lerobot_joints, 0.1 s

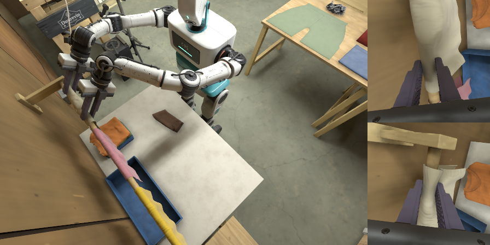R joints 101 22 -67 69 56 -87 -47, 709 -159 468, 71 -3 -71, -71 2 -71, 24. L joints 110 1 -82 50 66 -79 -42, 716 10 467, 71 -2 -71, -71 3 -71, 24. Torso joints 400. Base. Camera 640 562 1152, -26 -33 -91, -74 68 -4
{"right_j1.pos": 100.8, "right_j2.pos": 21.7, "right_j3.pos": -66.8, "right_j4.pos": 69.0, "right_j5.pos": 56.3, "right_j6.pos": -87.4, "right_j7.pos": -46.8, "right_grip.pos": 19, "left_j1.pos": 109.6, "left_j2.pos": 0.8, "left_j3.pos": -81.8, "left_j4.pos": 49.7, "left_j5.pos": 66.1, "left_j6.pos": -78.5, "left_j7.pos": -42.4, "left_grip.pos": 19, "t1.pos": 399.5, "forward.pos": 0.0, "left.pos": 0.0, "turn_left.pos": 0.0}

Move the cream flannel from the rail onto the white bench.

{"right_j1.pos": 101.1, "right_j2.pos": 21.7, "right_j3.pos": -66.6, "right_j4.pos": 69.3, "right_j5.pos": 56.7, "right_j6.pos": -88.2, "right_j7.pos": -46.7, "right_grip.pos": 17, "left_j1.pos": 110.0, "left_j2.pos": 1.0, "left_j3.pos": -81.5, "left_j4.pos": 50.6, "left_j5.pos": 66.6, "left_j6.pos": -79.5, "left_j7.pos": -42.2, "left_grip.pos": 16, "t1.pos": 399.4, "forward.pos": -0.1, "left.pos": 0.0, "turn_left.pos": 0.0}
